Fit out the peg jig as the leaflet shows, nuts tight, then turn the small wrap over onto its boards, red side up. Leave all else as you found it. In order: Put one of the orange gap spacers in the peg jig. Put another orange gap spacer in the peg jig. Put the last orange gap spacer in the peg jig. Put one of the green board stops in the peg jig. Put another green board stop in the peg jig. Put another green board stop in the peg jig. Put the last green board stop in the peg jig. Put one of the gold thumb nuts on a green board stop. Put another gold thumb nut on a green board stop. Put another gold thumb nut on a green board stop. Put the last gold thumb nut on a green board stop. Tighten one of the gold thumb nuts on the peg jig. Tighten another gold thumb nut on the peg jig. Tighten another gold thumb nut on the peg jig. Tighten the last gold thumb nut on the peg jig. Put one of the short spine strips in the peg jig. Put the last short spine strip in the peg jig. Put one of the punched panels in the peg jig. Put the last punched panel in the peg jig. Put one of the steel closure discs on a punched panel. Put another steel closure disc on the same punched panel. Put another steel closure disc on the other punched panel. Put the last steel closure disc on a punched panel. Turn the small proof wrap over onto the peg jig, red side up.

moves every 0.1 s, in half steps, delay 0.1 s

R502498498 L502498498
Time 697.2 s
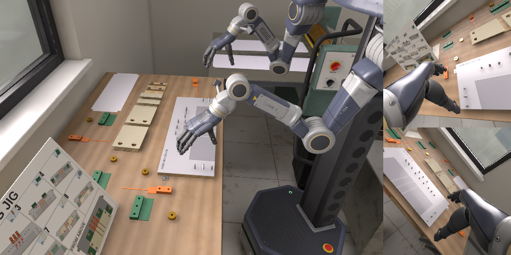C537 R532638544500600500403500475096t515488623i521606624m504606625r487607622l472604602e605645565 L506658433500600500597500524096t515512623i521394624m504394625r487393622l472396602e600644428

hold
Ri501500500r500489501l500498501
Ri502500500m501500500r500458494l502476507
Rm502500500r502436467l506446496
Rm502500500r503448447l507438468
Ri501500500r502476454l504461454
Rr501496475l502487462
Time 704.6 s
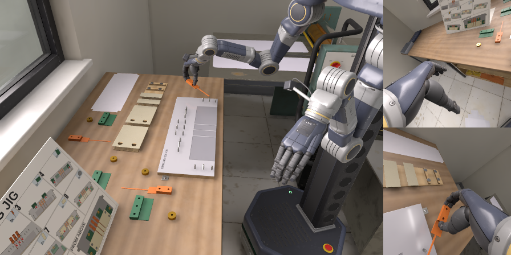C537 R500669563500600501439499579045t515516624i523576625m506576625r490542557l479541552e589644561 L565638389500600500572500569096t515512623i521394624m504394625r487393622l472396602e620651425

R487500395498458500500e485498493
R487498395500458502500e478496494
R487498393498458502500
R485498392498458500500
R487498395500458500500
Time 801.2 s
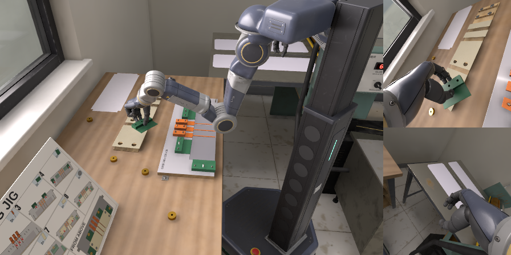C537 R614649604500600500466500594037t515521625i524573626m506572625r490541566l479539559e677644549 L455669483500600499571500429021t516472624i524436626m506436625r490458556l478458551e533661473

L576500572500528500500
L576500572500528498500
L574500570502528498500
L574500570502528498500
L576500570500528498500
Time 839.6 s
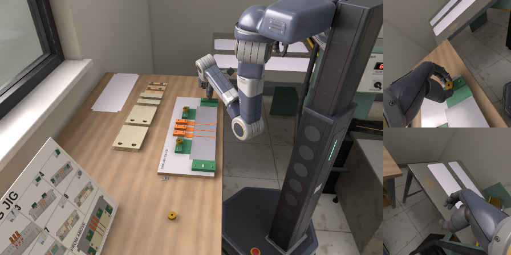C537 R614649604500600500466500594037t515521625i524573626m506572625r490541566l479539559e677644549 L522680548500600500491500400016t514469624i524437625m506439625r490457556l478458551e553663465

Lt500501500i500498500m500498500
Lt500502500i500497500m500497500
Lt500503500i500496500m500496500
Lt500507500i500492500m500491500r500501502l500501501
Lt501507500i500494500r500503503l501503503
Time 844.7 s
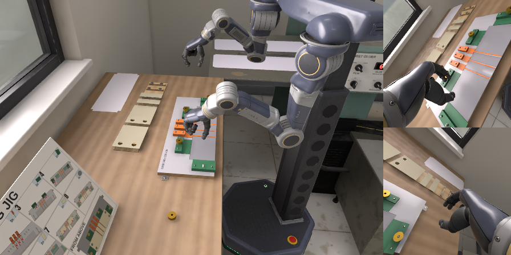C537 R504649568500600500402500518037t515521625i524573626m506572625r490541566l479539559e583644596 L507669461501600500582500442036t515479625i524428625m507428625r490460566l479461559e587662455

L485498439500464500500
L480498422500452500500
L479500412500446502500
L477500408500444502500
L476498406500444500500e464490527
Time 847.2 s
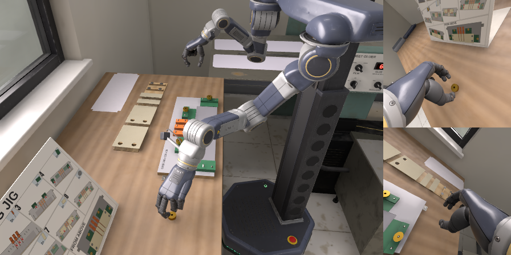C537 R504649568500600500402500518037t515521625i524573626m506572625r490541566l479539559e583644596 L487682386500600500557500582039t515480625i524426625m507426625r490460566l479461559e554650462

L502538500
L502530498
L502518500
hold
hold
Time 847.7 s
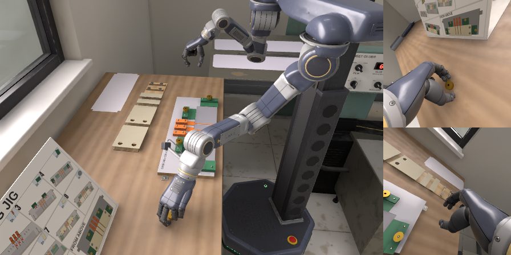C537 R504649568500600500402500518037t515521625i524573626m506572625r490541566l479539559e583644596 L487689386500600500557500582039t515480625i524426625m507426625r490460566l479461559e557652461

L502498498
Lt500495500i500504500m500504500
Lt500494500i500505500m500505500
Lt500494500m500505500
Lt500495500i500505500m500505500
Lt500496500i500505500m500505500
Lt500496500i500505500m500505500
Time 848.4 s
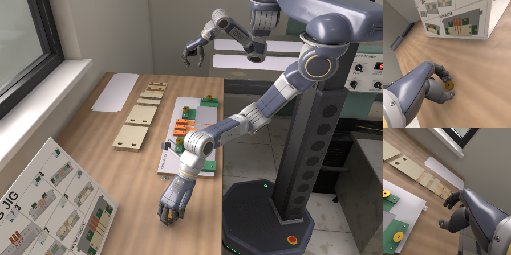C537 R504649568500600500402500518037t515521625i524573626m506572625r490541566l479539559e583644596 L487688386500600500557500582027t515474625i524432625m507432625r490460566l479461559e557652461

Lt500495500i500505500m500506500
Lt500498500i500505500m500501500
Li500501500m500502500
Lt501490497i499503499m499505498r500500499
Lt502482494i498507497m499509496r500500497l500500498
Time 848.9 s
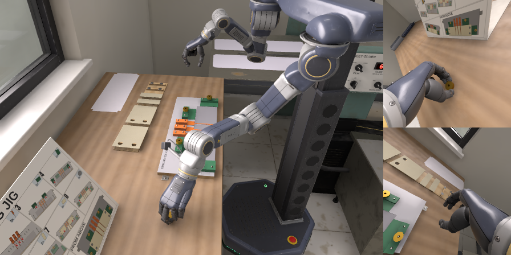C537 R504649568500600500402500518037t515521625i524573626m506572625r490541566l479539559e583644596 L487688386500600500557500582020t515471625i524437626m507435626r490460566l479461559e557652461

Ll501500497
L502496500i499508497m500510496r500500497
L502478500i499508498r500500497l501499497
L502456500t500484495
L505430506r500500497l500500498
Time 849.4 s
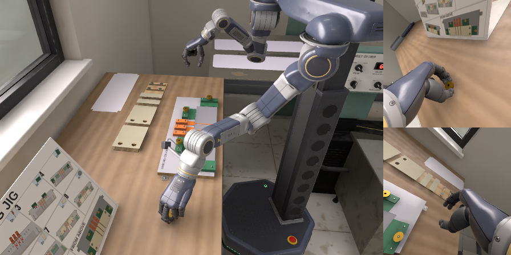C537 R504649568500600500402500518037t515521625i524573626m506572625r490541566l479539559e583644596 L487685386500600500557500582017t516469624i524437625m507436625r490460561l479461555e556651462

L512416519500504500500r500499497l500500498
L524434544500526500500t501483494l500500498e511502515
L539460567500550500500t501480494i499509497m499511496r500499497l500499498e545520510
L547482582500560500500t501478493i498510497m499512495
L551496590502562500500t502477492i498511496r500499498l500499499
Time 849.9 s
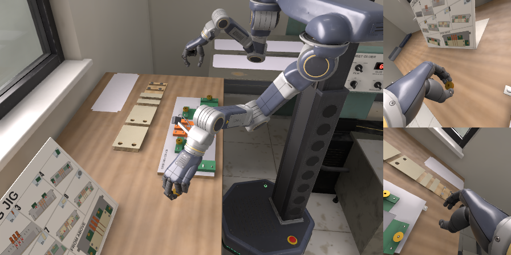C537 R504649568501600500402501518037t515521625i524573626m506572625r490541566l479539559e583644596 L492670396499600499572501569017t515469624i524438625m507436626r490459558l479460553e559652464

L553500593502560498500l500499499
L553502593502560498500r499499499
L551502590502560500500
L549502582502558500500
L537504559502548498500
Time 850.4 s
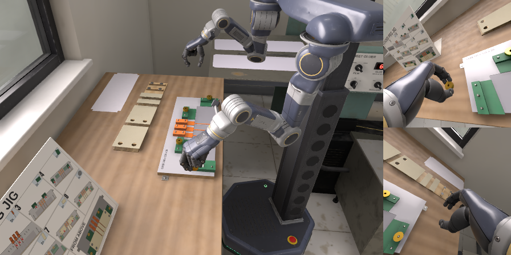C537 R504649568501600500402501518037t515521625i524573626m506572625r490541566l479539559e583644596 L507669424499600499599501513017t515469624i524438625m506436626r490458556l478459551e592663449

L523506536502534498500
L514506523502518498500
L511504515502506500500t501481493i499509497m500511495r500499499l500499500
L509504511t501484495i499507498m500510496
L507506509
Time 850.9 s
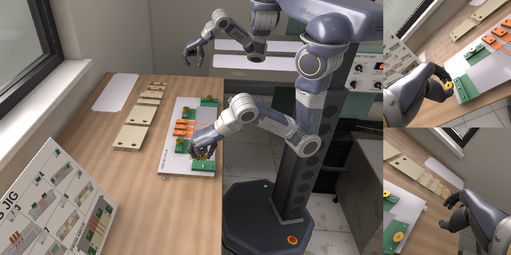C537 R504649568501600500402501518037t515521625i524573626m506572625r490541566l479539559e583644596 L511670432500600500600500491017t515469624i524438625m506436626r490458556l478459551e598662443

L505508506m499509496
L506510504
hold
hold
hold
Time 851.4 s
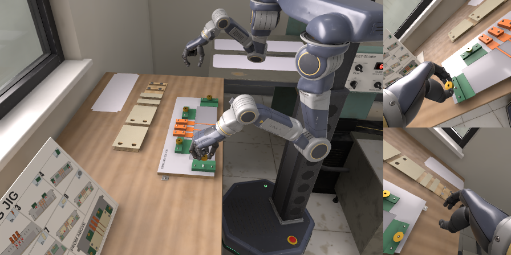C537 R504649568500600500402500518037t515521625i524573626m506572625r490541566l479539559e583644596 L513672434500600500600500491017t515469624i524438625m506436625r490457556l478458551e603662437

L502516500
L502530502e529490460
L504530502
L504524500
L502518500
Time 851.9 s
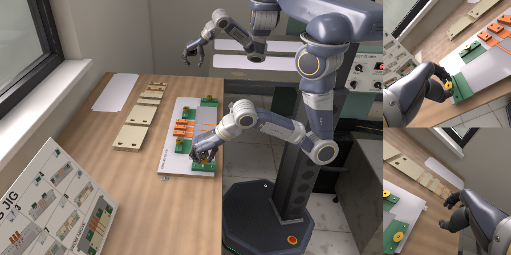C537 R504649568500600500402500518037t515521625i524573626m506572625r490541566l479539559e583644596 L513677434500600500600500491017t515469624i524438625m506436625r490457556l478458551e608660431

L502514500
L502514500t501481494i498508498m500509497
Lt501479493i498508497m500510497
Lt502476492i498509497m500511497
Lm500511496
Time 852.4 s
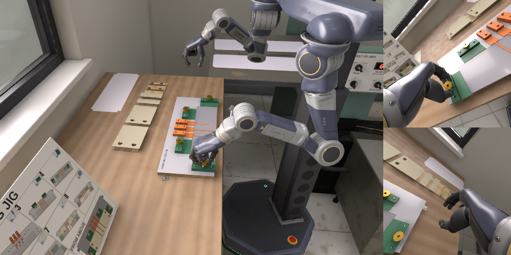C537 R504649568500600500402500518037t515521625i524573626m506572625r490541566l479539559e583644596 L513679435499600500600501491017t515470624i523439625m506437625r490457556l478458551e610659429

Lt502477492
hold
L502508496
L502502496
L502496496
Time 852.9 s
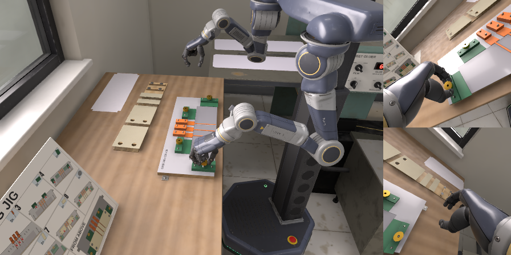C537 R504649568500600500402500518037t515521625i524573626m506572625r490541566l479539559e583644596 L513679435499600501600501491016t515469624i523439625m506437625r490457556l478458551e610659429

L500498496
L500502498t501480494i499508498m499510497
L500506500t501484495i499506498m500508497
L502508500m500509497
hold
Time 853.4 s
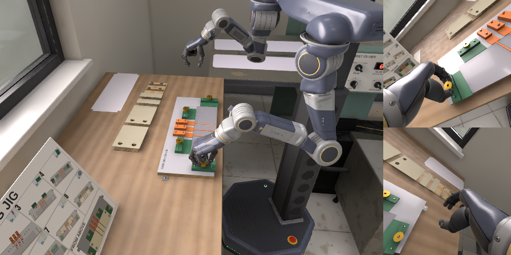C537 R504649568501600500402500518037t515521625i524573626m506572625r490541566l479539559e583644596 L512680434500600501600500491017t515469624i524438625m506436626r490457556l478458551e609660430

L502500498
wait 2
Lt500492498i500503499m500505498
Lt499500500i500501500m500501500
Lt500502500i500499500m500498500
Lt500503500i500497500m500497500
Lt500503500i500496500m500496500
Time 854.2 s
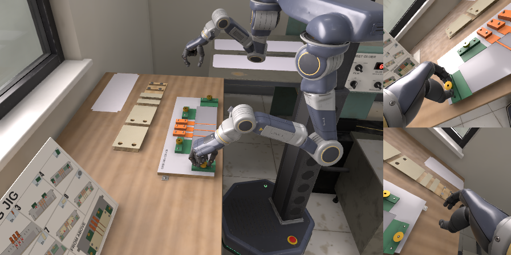C537 R504649568500600500402500518037t515521625i524573626m506572625r490541566l479539559e583644596 L512680434500600501600500491021t515472625i524437625m507434626r490457556l478458551e609659429

Lt500507500i500491500m500493500r500501502l500501501
Lr501504503l501502505
Lr500501505l501501503
Lr500501504l501502505
Lt500503500m499500499r500500507l501501504
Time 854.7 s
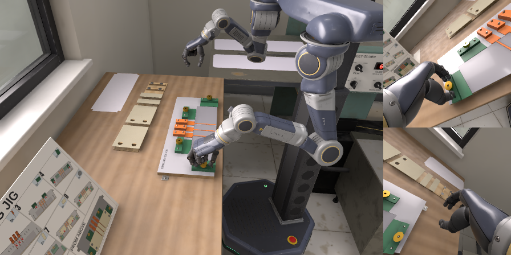C537 R504649568501600500402500518037t515521625i524573626m506572625r490541566l479539559e583644596 L512680434500600500600500491034t515477624i524428625m507427626r490459560l478460555e609659429

L502494500
L502482500t501504500
L502468500t501502500l500500502
L502458500
L502458500t500499500l500500501
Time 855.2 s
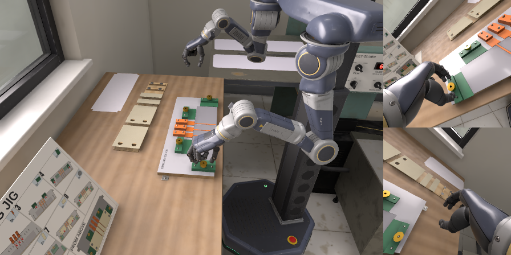C537 R504649568500600500402500518037t515521625i524573626m506572625r490541566l479539559e583644596 L512674434499600501600501491037t515480624i524428625m506428625r490460566l479461559e605661435

L502468498
L502480498
hold
hold
L502498500
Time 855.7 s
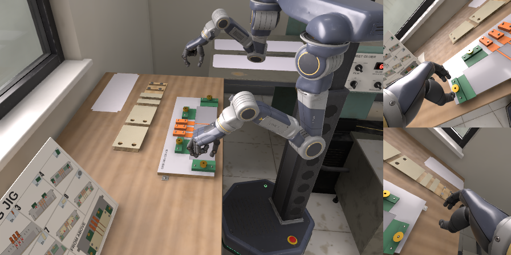C537 R504649568500600500402500518037t515521625i524573626m506572625r490541566l479539559e583644596 L512669434500600500600500491037t515479624i524428625m506428625r490460566l479461560e600662440

L502498500
hold
B498502496
B491509482
B483518464
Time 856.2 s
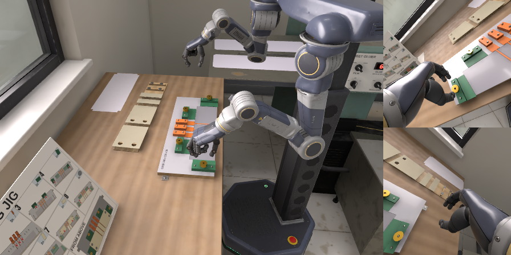C537 R505649569501600500402501519037t515521625i524573626m506572625r490541566l479539559e584644596 L512669435500600500600500490036t515479624i524428625m506428625r490460566l479461560e600662440

B476525450
B472529443
B472529443
B476525449
B482518462
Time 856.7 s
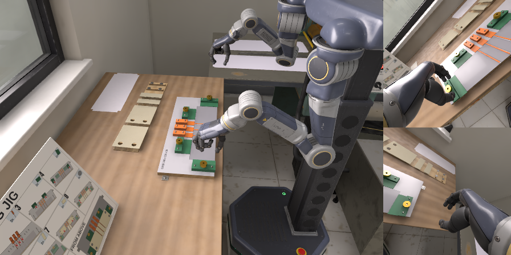C537 R538648573500600500407500538037t515521625i524573626m506572625r490541566l479539559e617644585 L518669441499600501596501471036t515479624i524428625m506428625r490460566l479461560e604662430

B491509480
hold
hold
hold
hold
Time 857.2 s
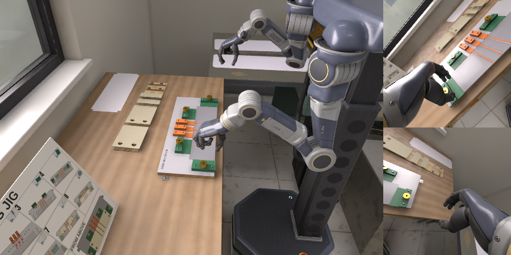C537 R544649574501600500410501543037t515521625i524573626m506572625r490541566l479539559e628644580 L518669443500600500594500466036t515479624i524428625m506428625r490460566l479461560e604662426

hold
R495502486500482500500 L496498504500482500500
R478508474500462500500 L485500513500460500500
R465514465500440500500 L474500520500438500500
R456518454500422500500 L466500525500420500500
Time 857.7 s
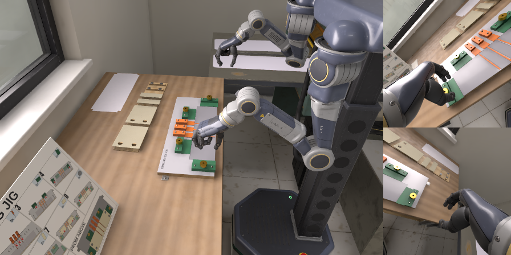C537 R541650570501600500403501523037t515521625i524573626m506572625r490541566l479539559e628643581 L516669445500600500599500486036t515479624i524428625m506428625r490460566l479461560e604662427

R450520446500414502500 L463500529500410500500
R448522444498410502500 L463500531498406500500e460482625
R448522444498408502500 L463498531498406500500e457466637
R447520441500406502500 L463498529498404500500
R447520441500406502500 L462500529498404500500
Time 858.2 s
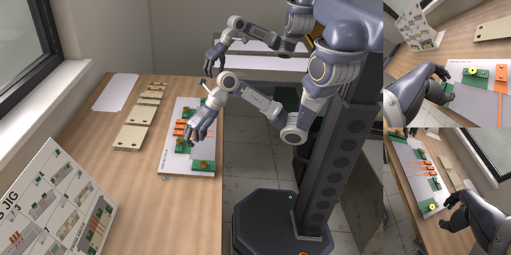C537 R527656556501600501418501442037t515521625i524573626m506572625r490541566l479539559e616637591 L505670453500600501574500567036t515479624i524428625m506428625r490460566l479461560e593659455

R447520439498408502500 L459500533500404500500
R449520440498408502500 L459500531500404500500
R449522442500406502500e366460489 L462498527500406502500
R449522442500408502500e362454471 L468498519500410502500e406402548
R449520442498408500500e362456447 L477502516500418500500e413396535
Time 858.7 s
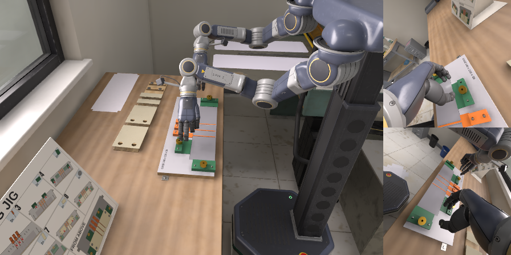C537 R511663540500600500495500400037t515521625i524573626m506572625r490541566l479539559e582627595 L494670462500600500491500600036t515479624i524428625m506428625r490460566l479461560e571638480

R449520442498408500500e364454425 L481508516500448500500e433426511
R450520444500408502500e373450405 L485510513500478500500
R460518453500412502500 L494508505
R469514461500422502500 L500502502502498502500
R478516470500454502500
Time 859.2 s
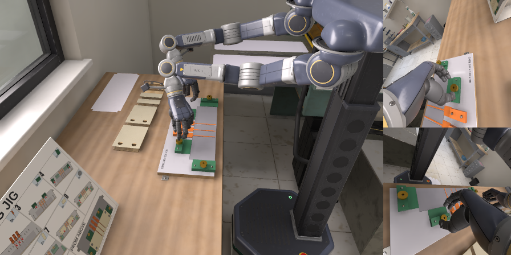C537 R498668526501600499573499432037t515521625i524573626m506572625r490541566l479539559e547614573 L489672465500600499458501591036t515479624i524428625m506428625r490460566l479461560e556622484

R484518479500484502500
R491512489
R498504498
R502500500
hold
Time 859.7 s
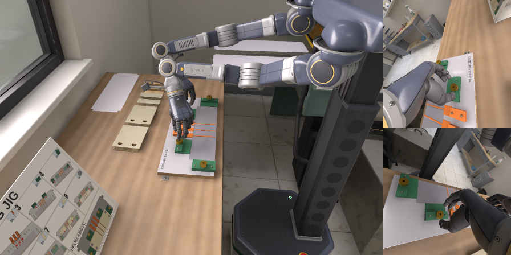C537 R494672522501600499582499442037t515521625i524573626m506572625r490541566l479539559e540612560 L489672466500600500458500591036t515479624i524428625m506428625r490460566l479461560e556622484

hold
R504512496502500500500t500502500i500498500m500499500 L506512497t500498500i500501500
R504524496t500509498i500495499m500496499r500500499l500500499 L508524497500500498500t500491498i499504499m500504499r500500499l500500499
R504528496502500502500t500503500i500498500m500499500r500499500l500500501 L506526498t500498500i500501500m500501500r500500501l501500500
R504526496t500510498i500495499m500495499r500500499l500500499 L504526496t500491498i500505499m500505499r500500499l500500499
R504522498t500499500i500499500m500499500r500500501l500500501 L504524496t500502501i500501501m500501501r500500501l500500501
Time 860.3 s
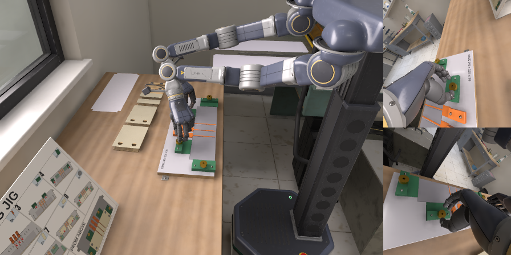C537 R495677522500600500582501442029t515526624i524569625m506570625r490540566l478539559e541614559 L490677466501600500458501591030t515474624i523430625m506430625r490460566l479461559e556624483

R504518500t500505499i500497499m500497499r500500499l501500499 L502520498t500495500i500502500m500502500r500500499l500500499
R502510500t500496501i500501500m500501500r500500501l501500501 L502510500t500504501i500498501m500499501r500500501l500500501
R502502498m500501501 Li500499500
Ri500502501
hold
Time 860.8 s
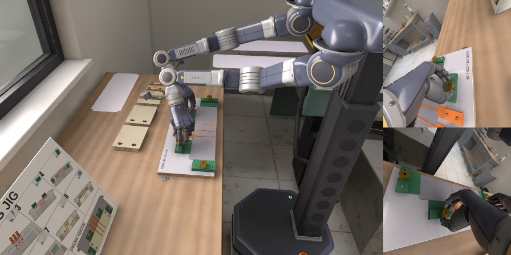C537 R495680522500600500582501442026t515527624i524568625m506568625r490540566l479539560e541615558 L490680466501600500458501591028t515474624i524431625m506431625r490460566l478461560e556625482

Li500501500
hold
Rt500505500i500495500m500495500 Lt500496500i500505500m500505500
Li500505500
Ri500494500m500494500 Lt500496500i500505500m500505500
Rt500504500i500494500m500494500 Lt500496500i500505500m500505500
Rt500501500i500499500m500499500 Li500501500m500505500
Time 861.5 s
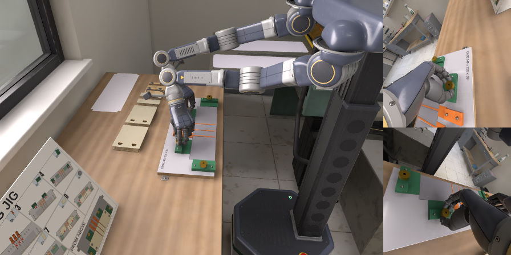C537 R495680522500600500582501442021t515529624i524564626m506565626r490540566l479539560e541615558 L490680465501600500458501591022t515472624i524435626m506436626r490460566l478461560e556625482

Rt501511497i499495498m500495497r500500498l500500499 Lt500501500i500502500m500501500
Rt502522492i498490496m500490495r500500497l500500497 Lt500490497i499506498m500504497r500500499l501500499
Rt503528489i498486495m500487494 Lt502480493i498511496m500509495r500500497l501500497
Rr500500497l501500497
Rt502526490i498486495m499486494r500500497l501501497 Lt502481494r500500497
R502498498500510500500t501526490 L502498498500510500500i499511497r500500497l501500497
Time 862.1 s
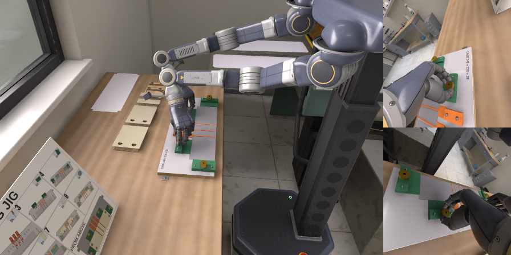C537 R495681522500600500582501442016t517532624i524563625m507564625r490540563l479539556e541615558 L490680465501600500458501591018t515470624i523437625m506437625r490460564l479461557e556625482

R502498498500526500500r500500497l500500498 L502498498500526500500r500500497
R504498498500546500500r500500497l500500498e523512542 L502498498502546502500r500500497
R502498498500564500500 L502498498502564500500r500500497l500500498
R502498498500576500500r500501497l500501498 L502498498500576500500e570548500
R502498498500582500500 L502500498500586500500r500499497l500500498
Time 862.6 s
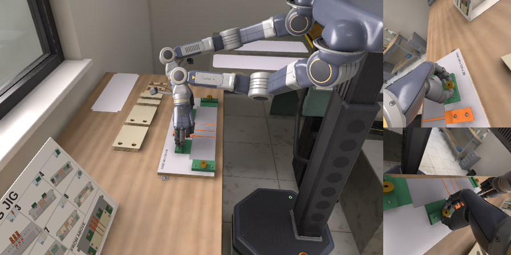C537 R495681522500600501552501415016t515532624i524562625m506563625r490540559l479540553e546619567 L490680465501600500498500600017t515470624i524437626m506438625r491460559l479461554e566632483

R502498498500584500500e566538556 L502500500500590500500t502480493i498512496m500510496l500499498
R502498498500582500500r499501499l500501499 L502498500500590502500t502478493i497513496m499511496
R502498498500578500500 L502500500500588502500t503475491i497515495m499512495r499499499
R502500498500574500500e556526529 L502500500500584500500t503474490m499513494l500499499e542540455
R500498498500570500500r500502499 L502500500500582500500t502482494i498512496m500509496r499499499
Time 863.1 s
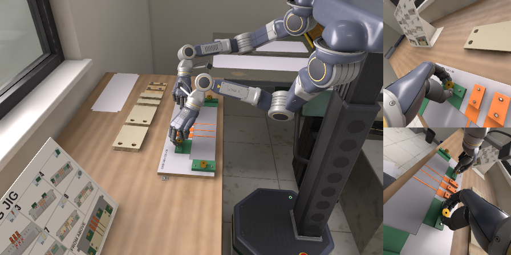C537 R495681522501600501477501403016t515531624i524562625m506563625r490541556l478541551e564629582 L490680465500600500574500568017t516469624i524437626m505438625r490459557l479460552e585648475

R500498498500566500500 L502500500500580500500t502482494i498513496r500499499l500499499
R500498498500564502500 L502500500500576500500t502483494i498512496m500508497r500498499
R502498498500560500500 L502500500500574500500t502480493i499514495m500509496
R502498500500560500500 L504500500502574498500t501482494i499513496m500508497
R500498500500560500500 L504500500502572498500t501481494
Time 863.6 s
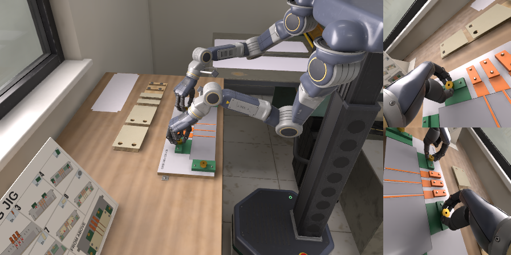C537 R495681521501600500421500439016t515531624i524562625m506563625r490543556l478541551e577637584 L490680465500600499600500493017t516469624i524437626m505438625r490457556l478459551e588656460

R502498500500562500500e510526477 L504498502500572500500e471500492
R502498500502566500500 L504500502500574500500t502478492i497514495m500510495
R502498500502570500500 L504500500502576498500t503476491i497515495m500512495
R502498500500572500500 L504500500502580498500t504474490i497515494
R502498500500576500500e476520450 L504500500500586498500i498516494m500512495e426474502
